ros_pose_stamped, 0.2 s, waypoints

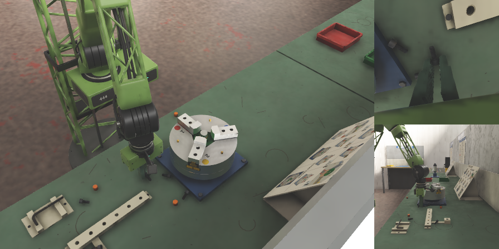R 692 -191 9, 1 0 -100, 0 -100 0, 12. Base. Camera 1210 -481 838, -53 46 -72, 64 77 2
pose: {position: {x: 0.6915, y: -0.1913, z: 0.0095}, orientation: {x: -1.000, y: 0.000, z: -0.004, w: 0.001}}
gripper: {position: 0.0123}
base: {forward: 0.0000, left: 0.0000, turn_left: 0.000}

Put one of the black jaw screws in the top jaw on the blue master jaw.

pose: {position: {x: 0.6915, y: -0.1913, z: 0.0255}, orientation: {x: -1.000, y: 0.000, z: -0.004, w: 0.002}}
gripper: {position: 0.0004}
base: {forward: 0.0000, left: 0.0001, turn_left: 0.000}
